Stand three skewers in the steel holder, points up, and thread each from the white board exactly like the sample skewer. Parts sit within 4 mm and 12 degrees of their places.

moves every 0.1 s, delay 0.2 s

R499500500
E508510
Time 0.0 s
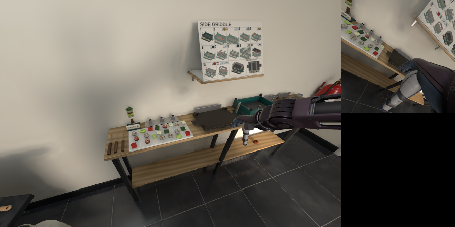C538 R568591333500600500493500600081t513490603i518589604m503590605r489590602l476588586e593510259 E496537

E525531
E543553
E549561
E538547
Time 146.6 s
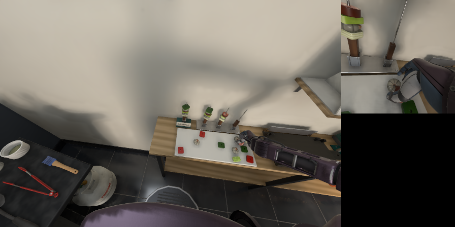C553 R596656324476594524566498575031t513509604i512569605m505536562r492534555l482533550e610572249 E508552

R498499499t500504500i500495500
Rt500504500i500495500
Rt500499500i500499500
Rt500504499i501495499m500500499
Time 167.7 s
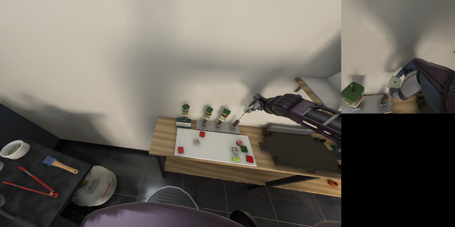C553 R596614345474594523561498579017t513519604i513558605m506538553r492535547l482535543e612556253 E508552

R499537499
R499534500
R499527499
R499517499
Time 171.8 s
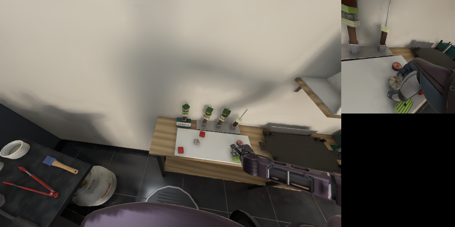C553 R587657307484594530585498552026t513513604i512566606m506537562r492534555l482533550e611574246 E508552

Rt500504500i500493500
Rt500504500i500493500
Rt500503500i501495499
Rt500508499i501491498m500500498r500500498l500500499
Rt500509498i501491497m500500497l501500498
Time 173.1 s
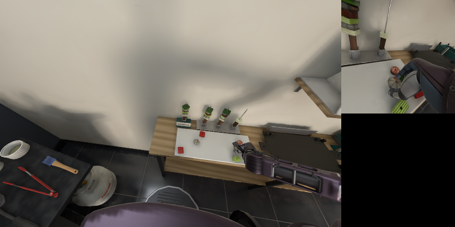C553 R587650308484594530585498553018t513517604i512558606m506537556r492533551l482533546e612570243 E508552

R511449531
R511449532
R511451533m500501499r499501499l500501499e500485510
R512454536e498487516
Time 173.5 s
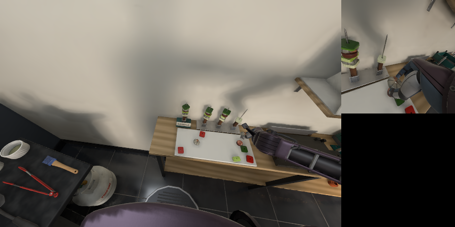C553 R592629319484594530585498553018t513517604i513558605m506537554r492533549l482534544e614563242 E508552

R512462535e497489518
R509475530
R505486520r500501499
R501494509
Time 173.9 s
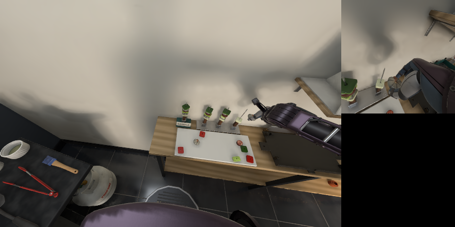C553 R597612333484594530585498553018t513517604i513558605m506538553r491534548l482535543e613558247 E508552

hold
hold
hold
hold
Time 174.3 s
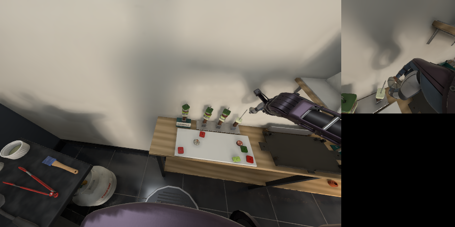C553 R598608338484594530585498553018t513517604i513558605m506538553r492535547l482535543e612557251 E508552

hold
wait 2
R496500505
R493502511
R491502515t502510498i500491498r500501500
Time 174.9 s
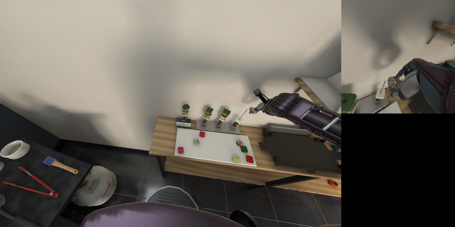C553 R598608338484594530585498553018t513517604i513558605m506538553r492535547l482535543e612557251 E508552

R490503514
R493503509
R497505503
R499507500
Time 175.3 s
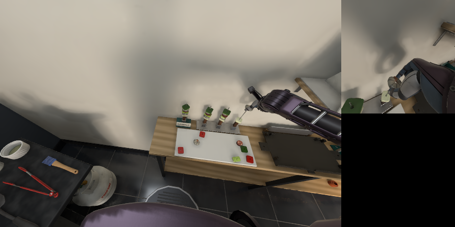C553 R595610344484594530585498553018t514517604i512558605m506538553r492536547l482535543e610558256 E508552

R499511499
R499517499
R499524499
R499530499
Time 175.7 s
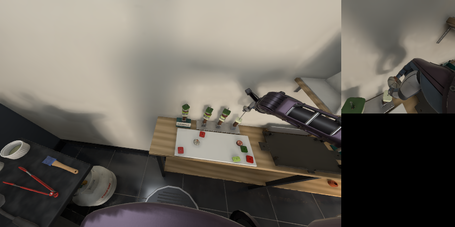C553 R595613344484594530585498553018t514517604i512558605m506538553r492536547l482535543e610559258 E508552

R499532499
R498532499e496510506
R499529499t499509498
R499521500
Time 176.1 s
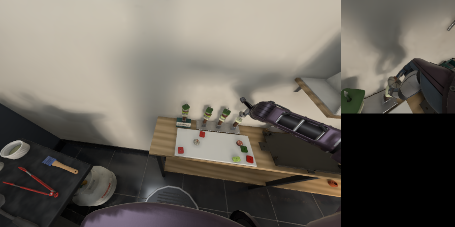C553 R595625344484594530585498553018t514517604i512558605m506538553r492536547l482535543e609564259 E508552

R499514500
R499506499
R499502499
hold
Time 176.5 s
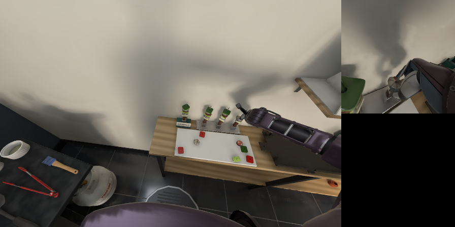C553 R595634344484594530585498553018t513517604i512558605m506538553r492536547l482535543e607567261 E508552

hold
Rt500507499i501493499
Rt500503500i500497500
R499499500500499500500t500499500i500501500
R500499498t500497500i500503500
R505499488t500495500i500505500
R510498478t500493500i501508500m500499504r500500501l500499501
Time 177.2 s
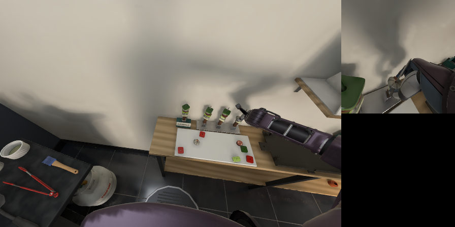C553 R595634344484594530585498553020t513516604i512559606m506538553r492536547l482535543e607567261 E508552

R508498481t500497500m500498506r500498505l500498505e507502481
Ri500503500m500499506r500499504l500499503e503510486
Rm499500505e499518491
R499500501r500500502l500500501e498520491
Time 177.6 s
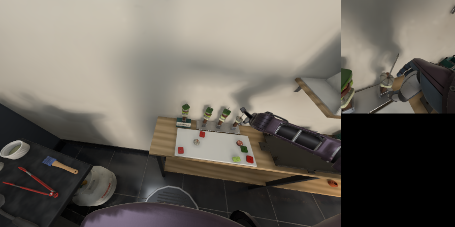C553 R598633338484594530585498553029t513510604i513567606m506537556r492535549l482534544e610567255 E508552

Rm500500503e497520492
Re496520492
Rr500500502l500500501e495520492
Rl501500501e494522492
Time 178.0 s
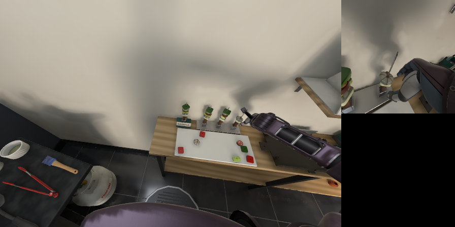C553 R598633338483594530584498554028t513511604i512567606m505536561r492534552l482533547e609574251 E508552

Rr500500502l501500501e493523493
Rl500500501e491524493
Rl500500501e489526493
Rl500500501e487528494
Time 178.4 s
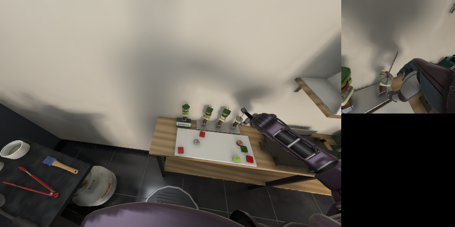C553 R598633338483594530584498554028t513511604i512567606m506536563r492534554l482533548e607583248 E508552

Re484529495
Rl500500501e481530496
R499499500e478531497
Re475532499
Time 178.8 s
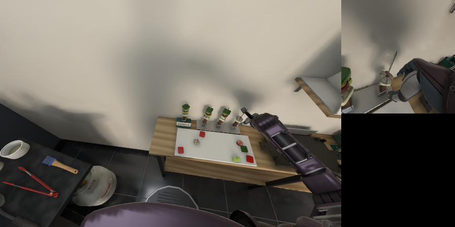C553 R598633338483594530584498554028t513511604i512567606m506536563r492534555l482533549e602593246 E508552

R500500497i501499500e476528498
R501502487500494500500t500505500i501494499m500500499e493511485
R501505477500488499500t500503500i500497500m500501500e511494471
R499506473500483499500t500505500i500496500m500500499e519485465
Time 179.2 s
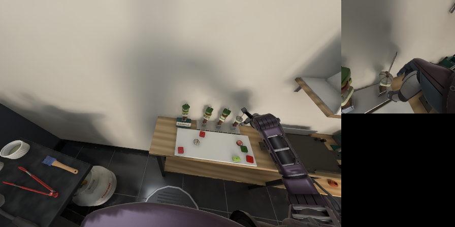C553 R598633338483594530584498554028t513511604i512567606m506536563r492534555l482533550e593606245 E508552

R496508473500481500500t500501500i500501500m500500501e514488466
R493509475500480500500e512487468
R492510476500479500500e513483471
R492510476500479500500
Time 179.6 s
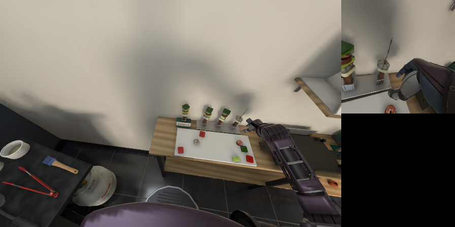C553 R598636328478594526571498570022t513515604i513563605m506536562r492534555l482533550e597603233 E508552

R493510475500480501500
R492510475500480501500
R492510476500480500500
R492511476499480500500
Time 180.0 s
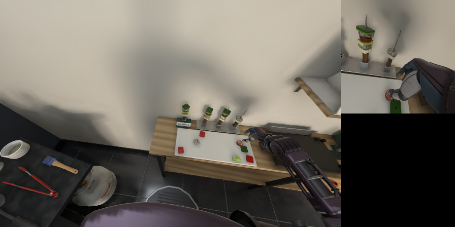C553 R595640318471594519549497587023t513515604i513564605m506536563r492534555l482533550e602595222 E508552

R492511476499480500500
R492511475499479500500
R492510476500480500500
R493509478500481500500
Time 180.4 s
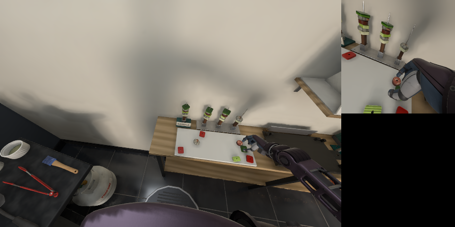C553 R592644308467594510523498597023t513515604i513564605m506536563r492534555l482533550e608583218 E508552

R494508481500484500500
R494505487500489501500
R495503492500493501500
hold
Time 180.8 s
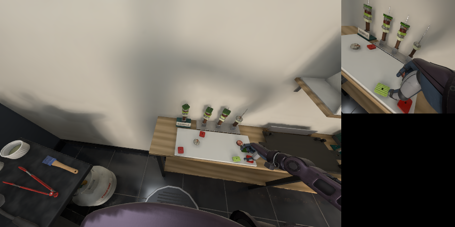C553 R590648299466594501497498600023t513515604i513564605m506536563r492534555l482533550e611574218 E508552

hold
hold
R499500500
hold
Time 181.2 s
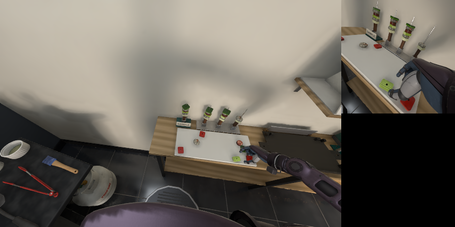C553 R589649297465594499491498600023t513515604i513564605m506536563r492534555l482533550e611575217 E508552

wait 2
R491508500500501499500
R485516499
R486519499500501500500
R492518500t500505500i500496500
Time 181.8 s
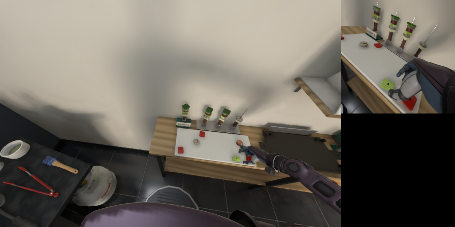C553 R587651296466594499492498600023t513515604i513564605m506536563r492534555l482533550e610576217 E508552

R497511500
Ri500496500
R499500500t500504500i500496500
Rt500504500i500496500
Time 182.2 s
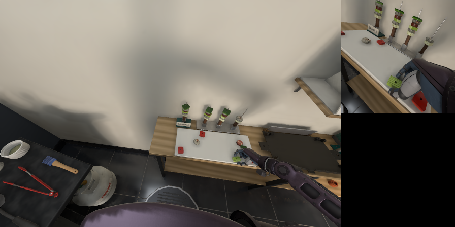C553 R585657296466594500493498600017t513519604i513561605m506536563r492534555l482533550e608583217 E508552

Rt500504500i500496500
Rt500504500i500496500
Rt500504500i500496500
Rt500502499i500498499m500500499
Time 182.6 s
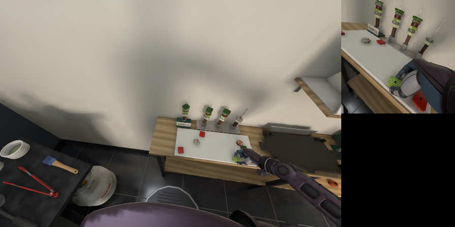C553 R585657296466594500493498600011t513523605i513557605m506536563r492534555l482533550e608583217 E508552

Rt500506498i501494498m500500498r500500499l501500499
Rt500508498i501492498m500500497r500500497l501500498
hold
R499492501m500500497l500500498
R500480502t501508498i501492498m500500497r500500498l500500498
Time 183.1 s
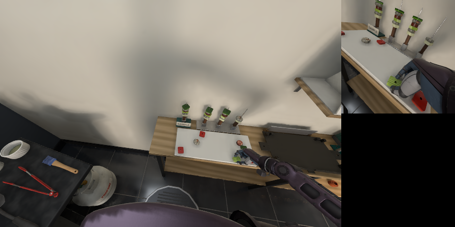C553 R585657296466594500493498600009t513524604i513555605m506537561r492534553l482533549e608583217 E508552

R503466509500503500500t501509498r500500498
R506458520500508500500m500500497r500500498l501500498
R509455531500513500500
R512455537500515500500t501508498i501491498m500500497r500500498l500500498
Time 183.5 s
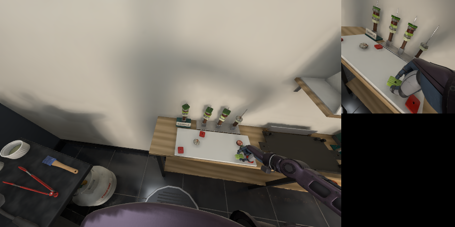C553 R586648298466594501495498600009t513525604i513555605m506537557r492534551l482533546e611576218 E508552

R513456539500516500500
R514457538500516500500
R514458539500517500500m500501498r500501498l500501499
R514459539500517500500
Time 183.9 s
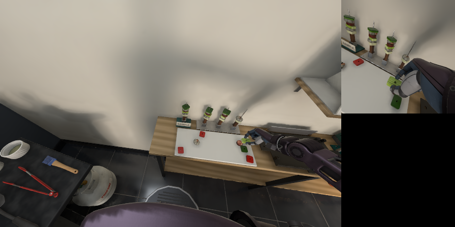C553 R591630313467594507516498599009t513525604i513555605m506537554r492534549l482533544e613570223 E508552

R514462541500516500500
R514466544500514500500
R513472541501512500500
R509481533501509499500r499501499l500501499
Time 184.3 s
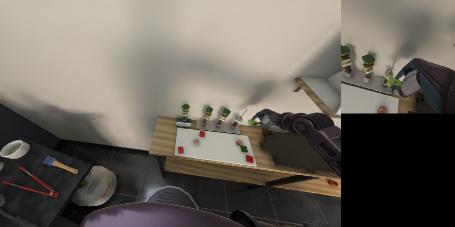C553 R597614329469594514537499593009t513525604i513555605m506538553r492535547l482534543e611578232 E508552

R505489520500505499500
R501495509
hold
hold
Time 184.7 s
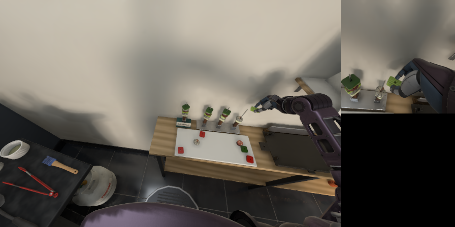C553 R601608341471594517547499588009t513525604i513555605m506538553r491536547l482535543e607583246 E508552

hold
hold
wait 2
R494500503
R488502506
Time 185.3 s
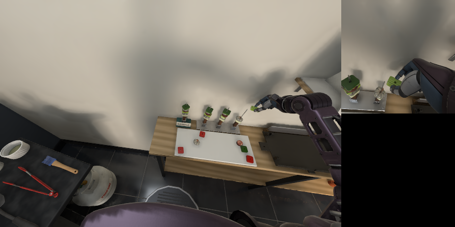C553 R601608341471594517547498588009t513525604i513555605m506538553r491536547l482535543e607583247 E508552

R485502509
R485502508
R490503505
R495505502
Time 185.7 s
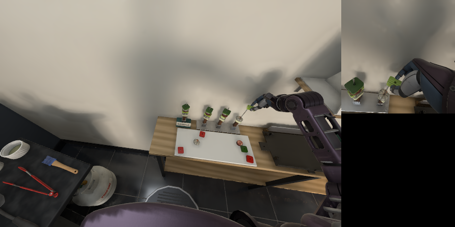C553 R597608344471594517547498588009t513525604i513555605m506538553r491536547l482535543e606585249 E508552

R499508500
R499511499
R499516499
R499521499
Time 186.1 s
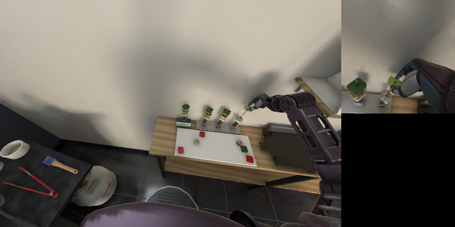C553 R596611345471594517547498588009t513525604i513555605m506538553r491536547l482535543e604586251 E508552

R499526500
R499528500
R499526500
R499523499
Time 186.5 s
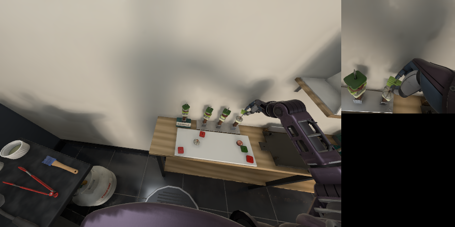C553 R596620345471594517547498588009t513525604i513555605m506538553r491536547l482535543e603589249 E508552

R499517499
R498512499
hold
hold
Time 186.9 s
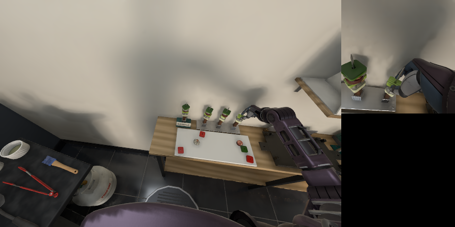C553 R596629344471594517547498588009t513525604i513555605m506538553r491536547l482535543e601593248 E508552

hold
R500501500
hold
hold
Rt500507498i501493498
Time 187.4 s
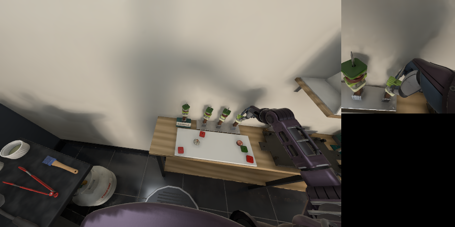C553 R596630344471594517547498588009t513525604i513555605m506538553r491536547l482535543e601594248 E508552

Rt500503499i500497499
Rt500499500i500501500
R500500499t500497500i500503500
R509500493t500495500i500505500
R517500486t500498500i500502500m500500502r500499501l500499501
R518505477500506500500t500493500i500507500m500499504r500500502l500499503
R512511472500512500500t500490500i500509500m500499506r500499503
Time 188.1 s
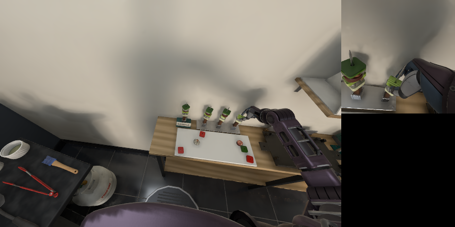C553 R597630343471594517547498588014t513521604i513558605m506538553r491536547l482535543e602593247 E508552

R503518468500516500500m500499506r500499506l501499505
R496522467500518500500m500500505
R493525467500519499500i500502500r500500502l500500502
R492525468500519499500m500500502r500500502l500500501
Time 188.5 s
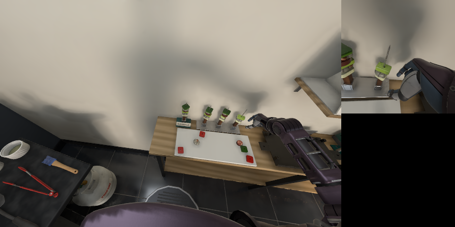C553 R603634333473594521558498581027t513512604i513567605m506536558r491534550l481534546e604592237 E508552

R493524469501518500500l500500501
R493522471501517500500
R495516478500513500500r500500502
R496510487499509500500r500500501
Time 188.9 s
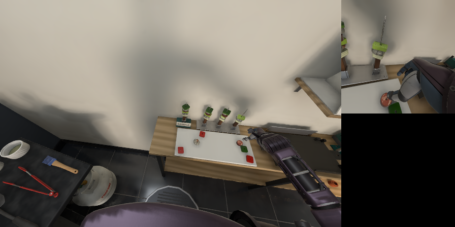C553 R600644320480594528577498564030t513510604i513569605m506536562r491534554l482533549e600599226 E508552

R498505495
hold
hold
hold
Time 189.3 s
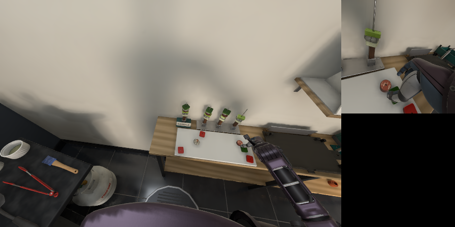C553 R599649314484594530585498553030t513510604i513569605m506536562r491534555l482533549e596604221 E508552

hold
R495505505
R493510510
R492513511
R494514508
